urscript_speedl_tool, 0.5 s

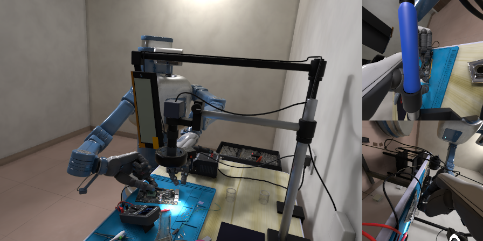R -82 504 827, 88 41 -23, 27 -4 96, 0, tips 22 58 176, 22 82 178, 9 63 91, -14 61 81, -31 59 73. L 27 496 868, 16 91 -39, 79 12 61, 0, tips 21 -49 177, 30 -77 178, 8 -57 91, -14 -53 84, -30 -53 77. Camera 539, 2 27 96, 100 -7 0

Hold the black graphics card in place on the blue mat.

speedl(in_tool([0.000, -0.001, 0.000, 0.00, 0.00, 0.00]), a=5) # right
rq_move(255) # right
set_thumb([0.000, -0.004, 0.002]) # right
set_index([0.000, 0.004, 0.002]) # right
set_middle([0.000, 0.000, 0.003]) # right
set_ring([0.000, -0.003, 0.002]) # right
set_little([0.001, -0.002, 0.003]) # right
speedl(in_tool([0.002, 0.000, 0.002, 0.00, 0.00, 0.00]), a=5) # left
rq_move(255) # left
set_thumb([0.000, 0.000, 0.000]) # left
set_index([0.000, 0.000, 0.000]) # left
set_middle([0.000, 0.000, 0.000]) # left
set_ring([0.000, 0.000, 0.000]) # left
set_little([0.000, 0.000, 0.000]) # left
